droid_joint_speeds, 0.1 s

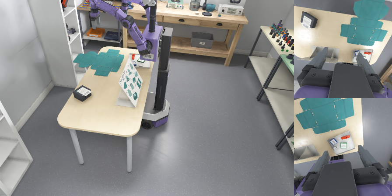R joints 151 47 71 102 9 -139 109, 382 -196 484, 0 0 -100, 0 -100 0, 94. L joints 154 5 16 50 38 -135 59, 537 219 540, 0 0 -100, 0 -100 0, 94. Torso joints 707. Base. Camera -228 1954 1315, 11 -74 -66, -98 -19 6

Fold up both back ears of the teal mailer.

[0.00, 0.02, 0.00, 0.00, 0.00, -0.01, -0.01, 0.00, -0.01, -0.01, 0.00, -0.02, 0.01, -0.01, 0.02, 0.00, 0.000, 0.113, 0.000, 0.00]
